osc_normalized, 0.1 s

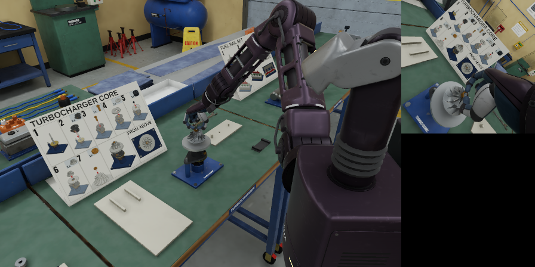R 327 -506 178, 0 0 -100, 91 -42 0, 3, tips 15 27 90, 19 48 92, 5 38 53, -8 35 48, -18 35 43. Base. Camera 252 360 716, 6 -84 -54, -100 -5 -3

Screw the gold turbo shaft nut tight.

[0.000, 0.000, 0.003, 0.000, -0.004, -0.212, 1.00, 0.000, 0.000, 0.000, 0.000, 0.000, 0.000, 0.000, 0.000, 0.000, 0.000, 0.000, 0.000, 0.000, 0.000, 0.000, 0.000, 0.000, 0.000]
